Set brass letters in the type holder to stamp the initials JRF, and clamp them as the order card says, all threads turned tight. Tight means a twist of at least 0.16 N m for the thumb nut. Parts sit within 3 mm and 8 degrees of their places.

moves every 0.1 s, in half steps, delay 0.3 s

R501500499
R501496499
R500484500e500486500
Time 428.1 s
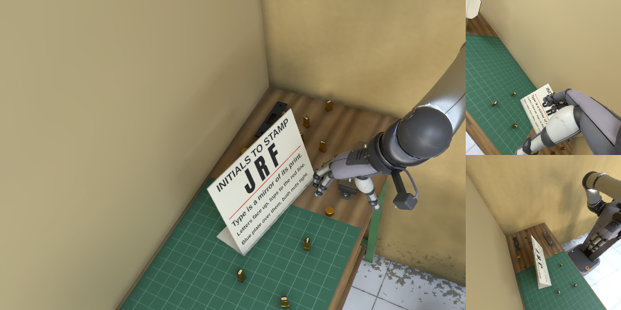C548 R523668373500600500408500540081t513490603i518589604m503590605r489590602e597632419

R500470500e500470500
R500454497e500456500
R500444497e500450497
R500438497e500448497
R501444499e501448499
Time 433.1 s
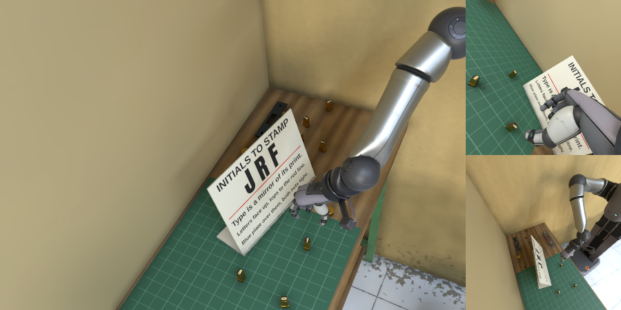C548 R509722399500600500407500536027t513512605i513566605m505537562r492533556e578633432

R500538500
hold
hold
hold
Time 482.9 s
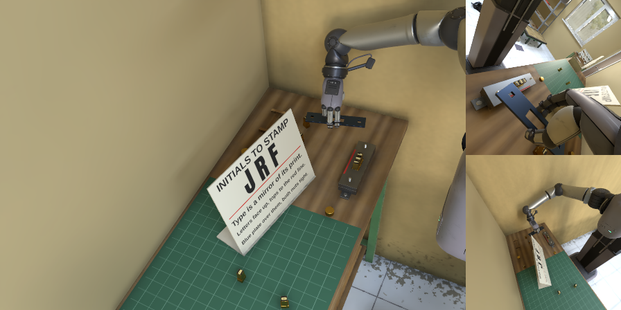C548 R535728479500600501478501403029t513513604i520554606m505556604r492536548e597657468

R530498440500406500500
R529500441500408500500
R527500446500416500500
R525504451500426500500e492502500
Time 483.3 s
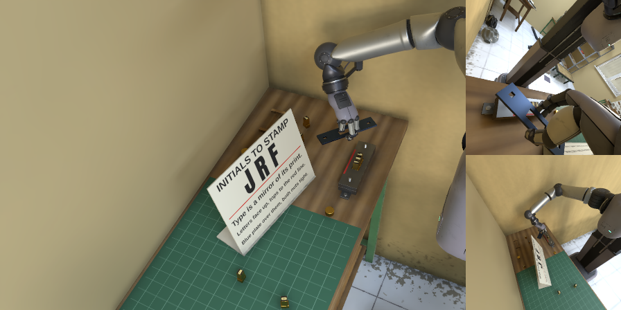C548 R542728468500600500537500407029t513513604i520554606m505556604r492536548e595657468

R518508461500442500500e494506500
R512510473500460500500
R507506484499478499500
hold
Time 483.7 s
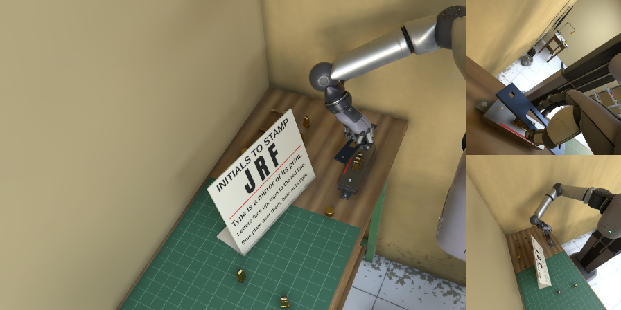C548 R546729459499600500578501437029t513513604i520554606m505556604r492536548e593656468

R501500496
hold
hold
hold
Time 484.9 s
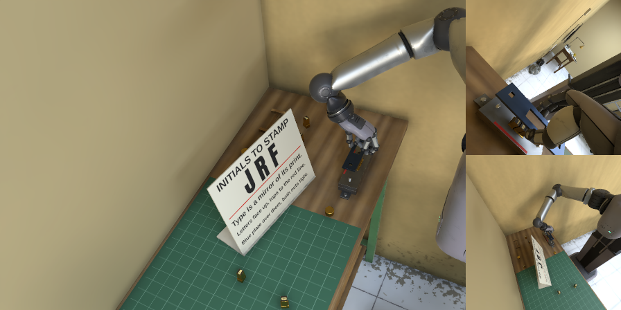C548 R548731456500600500586500449029t513513604i520554606m505556604r492536548e592657468

R500520497
R501516499
R501514499t501518497
R500512497
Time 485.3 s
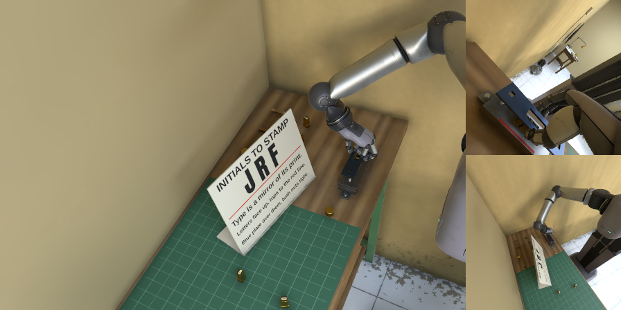C548 R547737456501600502586500450029t514513604i521555606m505556604r492537547e589659468

R500512497
R499512499
R500510500
R500508497
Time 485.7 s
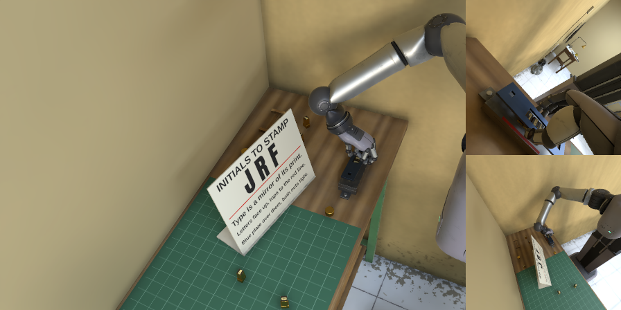C548 R547740456501600501586500450029t514513605i521554606m505555604r492537547e588660468

R500508497
R500508497
hold
R501502499
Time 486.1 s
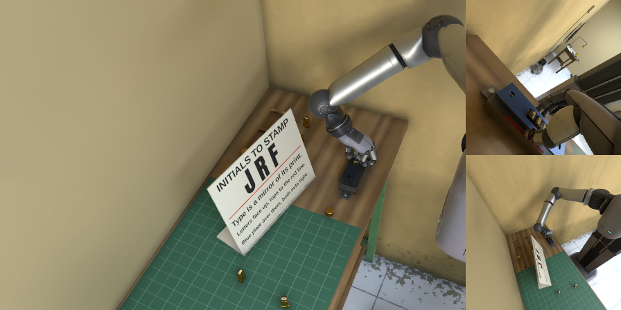C548 R547743456501600502586500450029t514513605i521554606m505555604r492537547e587661467

hold
hold
hold
hold
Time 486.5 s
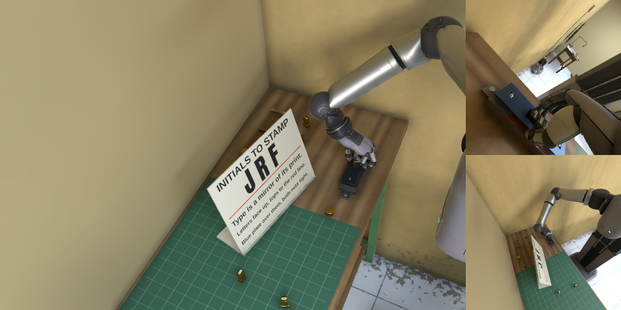C548 R547744456501600502586500450029t514513605i521554606m505555604r492537547e587661467

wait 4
R499500499
hold
hold
Rt502514498i498490497m500496499
R499498499t500505500i499497500m500499500
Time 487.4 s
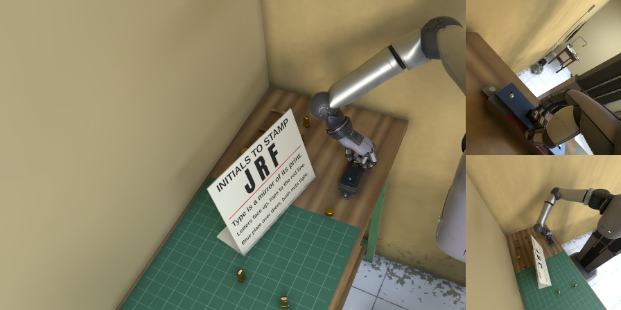C548 R548744456501600502586500450029t514513605i521554606m505555604r492537547e587661467

R499496499t500499500i500501500m500501500
R499492499t500498500i500502500m500502500
R501482499t500497500i500503500m500503500
R501468499t500496500i500505500m500505500
R500442497t500492500i500515500m500512501r500499504e523484502
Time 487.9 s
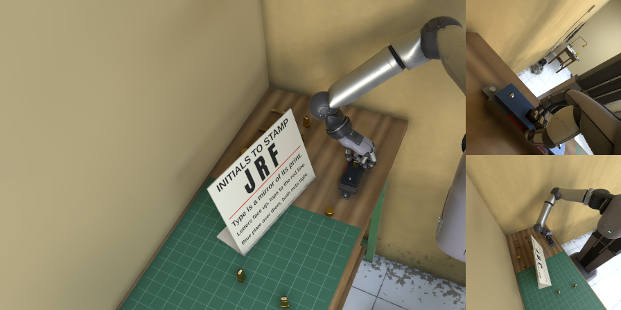C548 R547744456501600502586500450031t513512605i521555606m506556604r492537547e587661467

R500420497t500496500m500511501r500497505e530476504
R500428497t500500499i499509499r500498505e523482502
R500452497m500504500r500499505
hold
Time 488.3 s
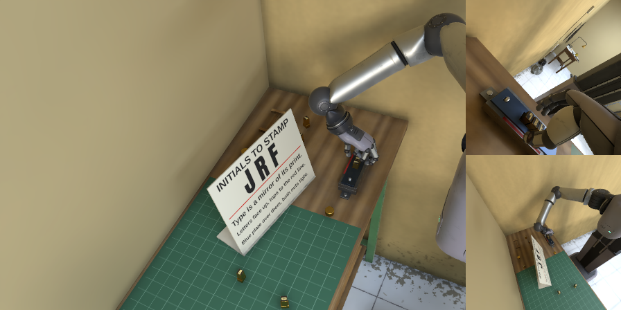C548 R547739456501600502586500450043t513507605i521562606m506563605r492536547e589659468

R499492499t499500500
Rr500500501
hold
hold
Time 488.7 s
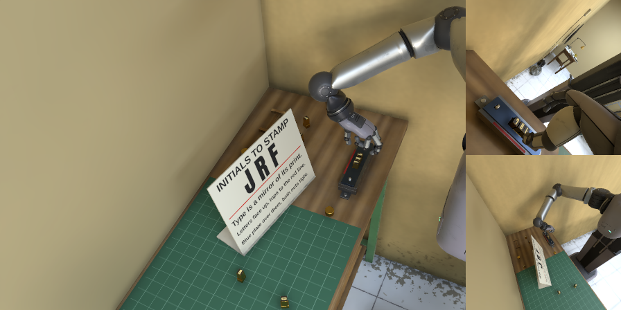C548 R547729456501600502586500450051t513507604i520571605m506571605r492534554e592657468

R494496506500514500500t500504500i500496500m500496500
R488494516500532500500t500505500i500498500m500498500
R479490530500554500500t500503500i500497500m500497500
R474490539499570501500t500506500i500497500m500497500
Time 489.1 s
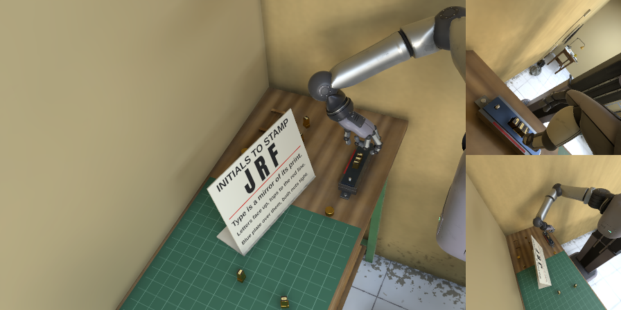C548 R547728456501600502586500449052t512507604i520571605m506571605r492534555e592656468

R466488547499582501500t500500501i500499500m499500500
R459488552501592501500t500499500m499500500
R450490555501596501500t500498500
R445492558501596501500e499510499
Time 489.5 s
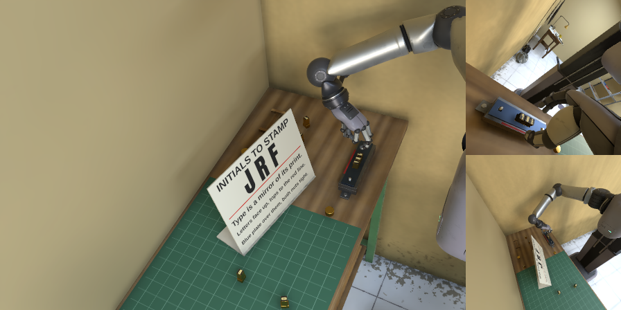C548 R543727462501600501564500423042t513513604i520567605m506567605r492534555e593656468

R439496558499596501500m501500500
R435498559499596501500
R426500562501596501500
R421504562501596501500
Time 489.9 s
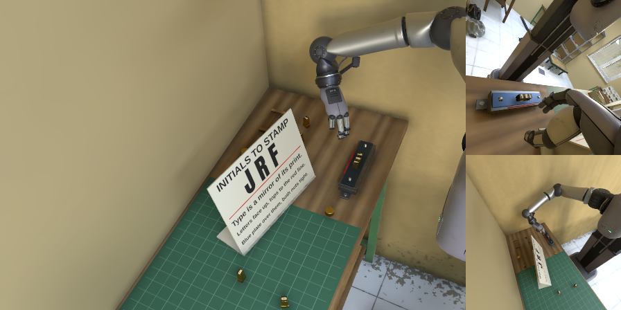C548 R534726473501600500508500400044t512511605i520568605m505568605r492534555e592657468

R412508565501596501500
R406510565501596501500
R406512563501590501500
R413514555501580501500
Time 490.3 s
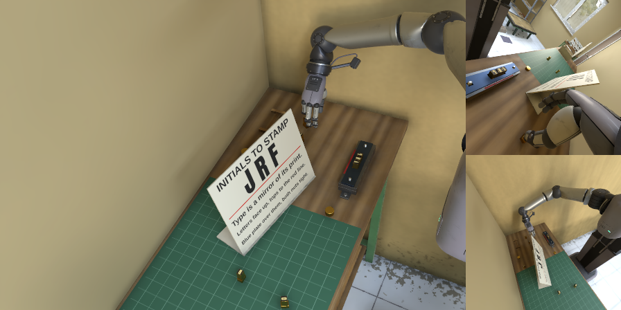C548 R521726484501600500450500414044t512511605i520568605m506568605r492534555e588658468

R430512544503562500500
R448508531503544500500
R471504516503526500500
hold
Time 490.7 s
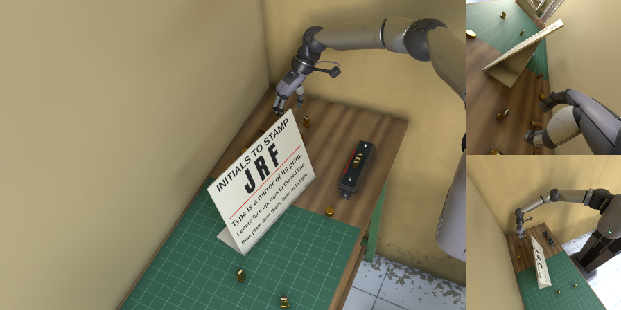C548 R504729496500600499412500453044t512511605i520568605m506568605r492534555e579661466

R499498499501502501500
hold
hold
hold
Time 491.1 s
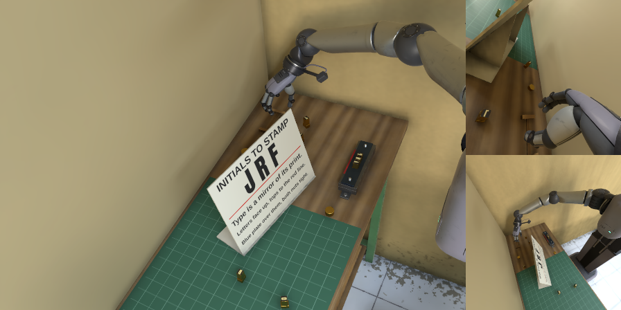C548 R499730499500600500405500467044t512511605i520568605m506568605r492534555e574662464

hold
R501498496
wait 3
B498497504
B494488517
B489476534
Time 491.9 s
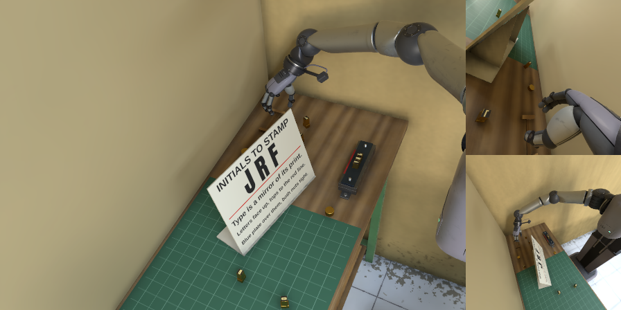C548 R499730499500600500406500467044t512511605i520568605m506568605r492534555e574662465

B485465549
B482457559
B480453564
B480454564
